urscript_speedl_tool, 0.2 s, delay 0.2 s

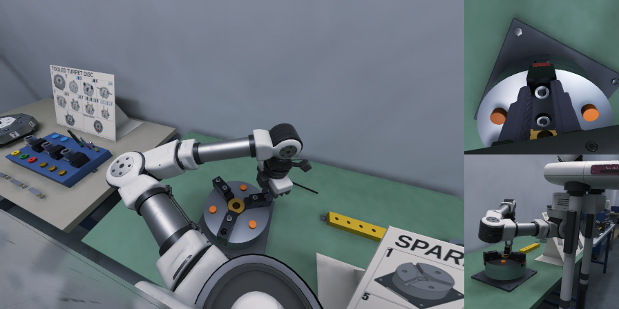R 116 449 275, -1 100 0, 33 0 -94, 22. Base. Camera 613, 0 70 72, 100 0 0

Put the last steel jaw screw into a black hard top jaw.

speedl(in_tool([0.001, -0.001, -0.002, 0.00, 0.00, 0.00]), a=5)
rq_move(190)
set_base([0.000, 0.000, 0.00])
